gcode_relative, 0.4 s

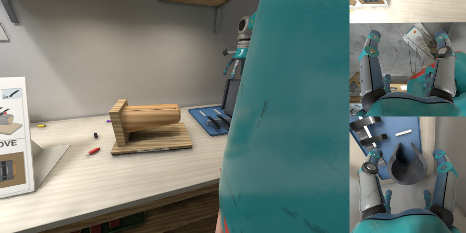R 178 -837 1083, 1 -5 -100, -21 -98 4, 124, tips 0 -69 123, 68 0 124, 0 69 124, -68 0 124. L 351 -49 1260, 0 0 -100, 0 -100 0, 126, tips 0 73 123, 73 0 123, 0 -73 123, -73 0 123. Base. Head -59 27. Camera 122 -79 1177, 45 -77 -45, -86 -51 0

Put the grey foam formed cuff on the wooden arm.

T1 G91 G1 X0.7 Y0.8 Z-43.5 A0.0 B0.1 C0.5 S109.9
T1 M100 (thumb) 0.0 1.2 1.2
T1 M100 (index) -3.3 0.0 1.3
T1 M100 (middle) 0.0 -3.3 1.3
T1 M100 (ring) 3.3 0.0 1.3
